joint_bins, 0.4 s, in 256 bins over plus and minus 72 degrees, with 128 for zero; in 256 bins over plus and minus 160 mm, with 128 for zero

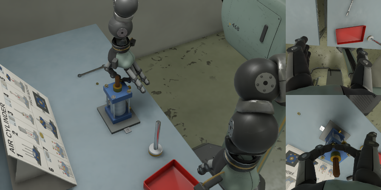R joints 114 38 -119 113 -70 12 33, 489 -194 156, 0 0 -100, -64 77 0, 5, tips 0 -12 129, 23 91 138, 0 11 131, -23 93 137. L joints -33 139 32 90 -78 39 -148, 536 401 340, 0 0 -100, 0 -100 0, 126, tips 0 76 145, 23 -74 147, 0 -74 147, -23 -74 147. Torso joints 812. Base. Camera 866 606 996, -35 -60 -72, -88 47 4

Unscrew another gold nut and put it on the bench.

133 126 121 129 134 129 49 0 128 130 127 128 126 130 128 126 126 128 123 131 128 128 128 128 128 128 128 255 128 128 128 128 128 128 128 128 128 128 128 128 129 128 128 128
